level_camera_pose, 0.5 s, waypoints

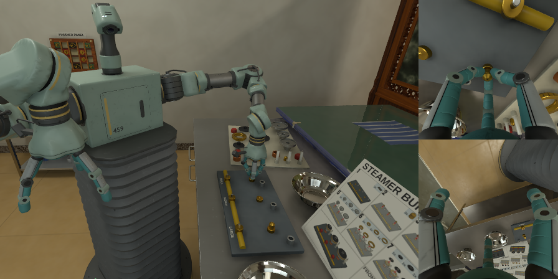R -273 324 410, 0 100 0, 72 0 69, 142, tips 0 -82 147, 71 41 147, -71 41 147. L 194 591 855, 0 100 0, -78 0 62, 11, tips 0 13 146, 14 -7 146, -11 -6 146. Base. Camera 641, 1 45 89, 100 -2 0
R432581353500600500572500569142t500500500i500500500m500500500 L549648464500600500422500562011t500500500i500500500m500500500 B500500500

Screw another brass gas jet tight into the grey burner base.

L549648464500600500422500562020t500505500i504498499m496497500
